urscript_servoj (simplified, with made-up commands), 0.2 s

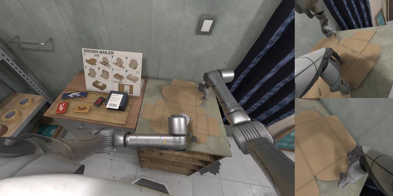R joints 47 18 -24 59 35 -75 -2, 762 -213 894, -25 -11 -96, 87 41 -27, 16, tips 16 28 122, 17 74 124, 7 47 80, -11 43 71. L joints 28 10 -68 106 -2 -84 59, 482 -94 883, 0 0 -100, -94 35 0, 44, tips 13 -12 130, 16 -97 132, 6 -47 80, -10 -43 71. Torso joints 846. Base. Head 15 50. Camera 127 19 1540, 62 17 -77, 26 -97 0
right: servoj([0.8226, 0.3172, -0.4151, 1.0344, 0.6187, -1.3163, -0.0320])
right: rq_move(216)
right: set_thumb([0.016, 0.028, 0.122])
right: set_index([0.017, 0.074, 0.124])
right: set_middle([0.007, 0.047, 0.080])
right: set_ring([-0.011, 0.043, 0.071])
left: servoj([0.4864, 0.1828, -1.1792, 1.8583, -0.0347, -1.4747, 1.0217])
left: rq_move(146)
left: set_thumb([0.013, -0.012, 0.130])
left: set_index([0.016, -0.097, 0.132])
left: set_middle([0.006, -0.047, 0.080])
left: set_ring([-0.010, -0.043, 0.071])
set_torso([0.846])
set_base([0.000, 0.000, 0.0000])
set_head([0.2618, 0.8734])

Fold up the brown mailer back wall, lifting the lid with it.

right: servoj([0.8065, 0.3219, -0.4066, 1.0889, 0.6013, -1.3596, 0.0123])
right: rq_move(226)
right: set_thumb([0.017, 0.033, 0.122])
right: set_index([0.018, 0.074, 0.123])
right: set_ring([-0.011, 0.043, 0.072])
left: servoj([0.4868, 0.1787, -1.1780, 1.8322, -0.0124, -1.4745, 1.0183])
left: rq_move(133)
left: set_thumb([0.012, -0.008, 0.130])
left: set_index([0.016, -0.099, 0.133])
